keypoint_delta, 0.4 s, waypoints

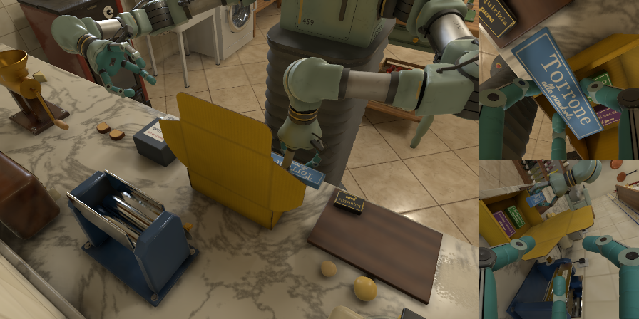R -249 372 636, 81 24 -53, -33 -56 -76, 65, tips 0 -41 147, 35 20 147, -35 20 147. L 123 540 499, 1 100 0, -54 0 -84, 50, tips 0 36 147, 27 -16 146, -27 -16 146. Base. Camera 662, -2 72 69, 100 3 0

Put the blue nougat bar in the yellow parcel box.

R500500500501503504498498497i500500500m500500500 L404515538507500513492500488t500489497i498507499m501507499 B500500500
